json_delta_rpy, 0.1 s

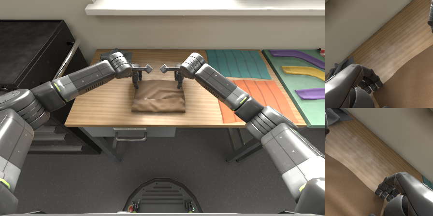R 621 -80 800, 2 3 -100, 100 8 2, 40, tips 15 20 124, 21 74 125, 4 74 125, -12 75 121, -28 76 109. L 622 124 800, 2 -3 -100, -99 10 -2, 40, tips 15 -19 124, 21 -74 125, 4 -74 125, -12 -75 122, -28 -77 109. Base. Head 0 52. Camera 102 0 1336, 56 0 -83, 0 -100 0

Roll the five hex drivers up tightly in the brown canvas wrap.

{"right": {"position": {"x": 0.7, "y": 0.6, "z": -1.3}, "grip": 0.42}, "left": {"position": {"x": 0.0, "y": 0.3, "z": -1.5}}}
